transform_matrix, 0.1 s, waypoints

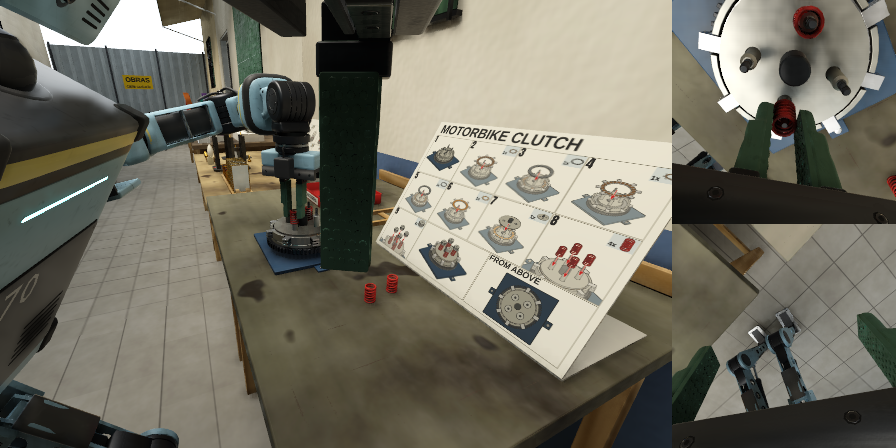R 398 -338 253, 0 0 -100, -35 -94 0, 110. L 440 216 95, -1 0 -100, 84 -54 0, 18. Base. Camera 389 -398 307, 21 91 -36, 98 -22 1
right matrix: 0.935 -0.353 0.001 0.398 -0.353 -0.935 0.000 -0.338 0.001 0.000 -1.000 0.253; gripper: 0.110
left matrix: 0.540 0.842 -0.005 0.440 0.842 -0.540 0.000 0.216 -0.003 -0.005 -1.000 0.095; gripper: 0.018
base: 0.000 0.000 0.000

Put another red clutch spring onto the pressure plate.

right matrix: 0.938 -0.348 0.001 0.398 -0.348 -0.938 0.003 -0.338 0.000 -0.003 -1.000 0.253
left matrix: 0.544 0.839 -0.001 0.440 0.839 -0.544 0.004 0.216 0.003 -0.003 -1.000 0.081; gripper: 0.007
base: -0.001 0.000 0.000
